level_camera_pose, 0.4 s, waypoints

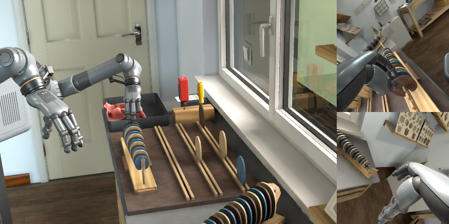R -304 519 1253, 0 100 0, 79 0 -61, 96, tips 17 -13 122, 29 106 123, 6 107 125, -18 107 121. L -193 755 2009, 0 99 -15, -11 15 98, 11, tips 16 -34 123, 25 -63 124, 6 -61 124, -13 -42 58. Base. Camera 1727, -2 34 94, 100 5 0
R424630563500600500579500439096t500500500i500500500m500500500r500500500 L452689752500599485489515598011t500500500i500500500m500500500r500500500 B500500500

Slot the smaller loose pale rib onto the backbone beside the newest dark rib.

L452688752500599485489515598019t501506500i500497500m500495500r500501508
